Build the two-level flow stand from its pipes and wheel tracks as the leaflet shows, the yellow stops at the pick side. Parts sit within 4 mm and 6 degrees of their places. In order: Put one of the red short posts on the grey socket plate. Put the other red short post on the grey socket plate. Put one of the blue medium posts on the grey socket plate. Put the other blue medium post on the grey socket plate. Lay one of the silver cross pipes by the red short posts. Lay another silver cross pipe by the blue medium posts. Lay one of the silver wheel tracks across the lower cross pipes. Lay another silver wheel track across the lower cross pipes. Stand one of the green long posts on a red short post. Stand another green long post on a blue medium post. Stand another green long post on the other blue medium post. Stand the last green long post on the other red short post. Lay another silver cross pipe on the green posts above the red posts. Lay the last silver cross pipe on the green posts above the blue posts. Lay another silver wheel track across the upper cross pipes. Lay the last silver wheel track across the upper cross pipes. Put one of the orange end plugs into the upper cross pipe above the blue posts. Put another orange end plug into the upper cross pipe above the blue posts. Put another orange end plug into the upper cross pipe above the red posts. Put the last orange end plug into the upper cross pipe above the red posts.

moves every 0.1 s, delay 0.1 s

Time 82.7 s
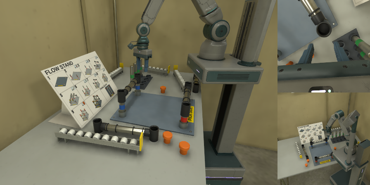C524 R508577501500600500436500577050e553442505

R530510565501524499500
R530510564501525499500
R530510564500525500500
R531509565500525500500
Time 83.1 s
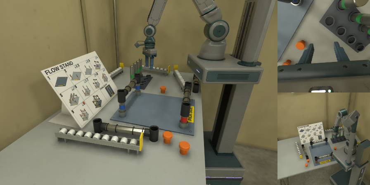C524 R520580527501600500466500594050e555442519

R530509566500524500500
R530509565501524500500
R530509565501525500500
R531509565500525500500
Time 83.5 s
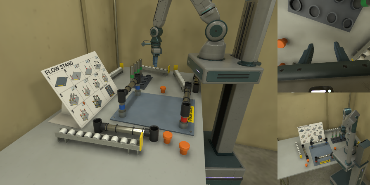C524 R532584553500600500500500600050e559444536

R531509564500524500500
R530509564500524500500
R528508559501523500500
R524507551501520500500
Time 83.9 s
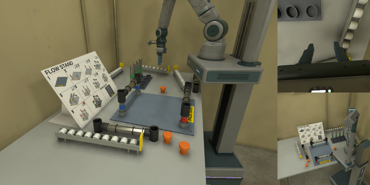C524 R544588578500600499533501594050e564448552

R518505539501515500500e504510519
R512503526500510500500
R507502514500505500500
hold
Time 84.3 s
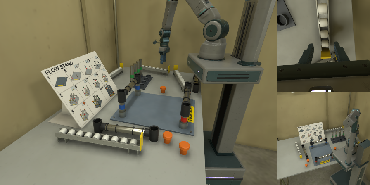C524 R551590592500600500551500586050e566451558

hold
R499500500
hold
R499500501
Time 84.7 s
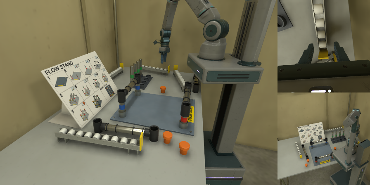C524 R551590593500600500551500586050e566451558

R494501503
R486502507
R473505513
R460508520
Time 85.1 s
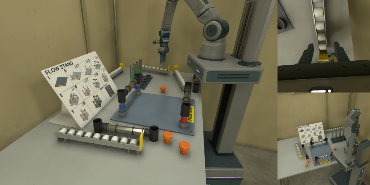C524 R548591595500600500551500586050e563454559

R451513525
R448518526500499500500
R459523521
R473526514
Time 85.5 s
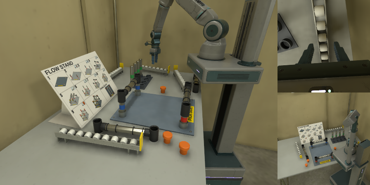C524 R529596605500600499551500586050e552467561

R488532507500500500500
R496535502
R500530500
R501519500500500501460
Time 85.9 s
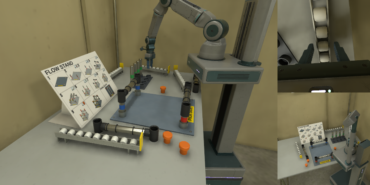C524 R524609607501600499551500586050e547478566

R500509500500500501460
R500503500500500500460
R500502500500500500490
R500502500500500500490
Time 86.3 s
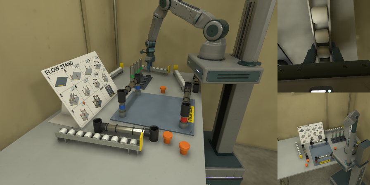C524 R524612607500600499551501586034e548479567

R501502500500500500490
hold
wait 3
R500494500
R500485500
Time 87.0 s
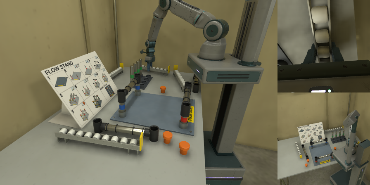C524 R524612607500600499551501586034e548479567

R500467499
R500450497
R500437491
R499432484500499500500
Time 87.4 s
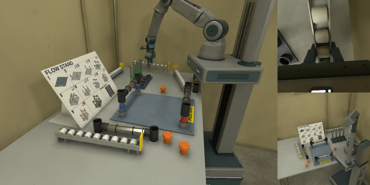C524 R524598607500600499551501586034e551466560

R499434473
R498440463500499500500
R498453450500498500500
R497465439500497500500
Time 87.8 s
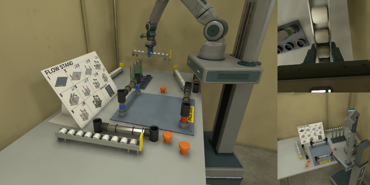C524 R524573595500600500550500587034e559447544

R497476432500497501500
R498482429500497501500
R500486429500497501500
R501486429500497500500
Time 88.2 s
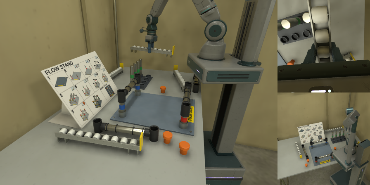C524 R523564568498600500546500589034e565437527

R502486429500497500500
R504486429499497500500
R506486429499497501500
R508486430
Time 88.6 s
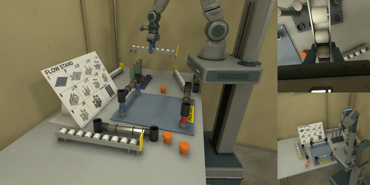C524 R524559540498600501543500590034e574430513

R509486430500497501500
R511486430500497500500
R512485430500497500500
R514485430500497501500
